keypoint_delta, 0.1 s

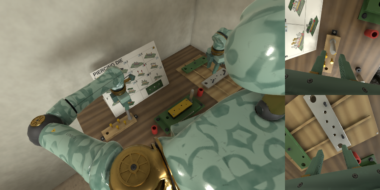R 339 665 671, 0 100 0, 31 0 -95, 46. L -164 623 422, 0 100 0, 56 0 -83, 32. Base. Camera 779, -9 79 61, 99 12 0

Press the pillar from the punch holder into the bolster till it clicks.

R500500500 L501500500499500500499500500 B500500500
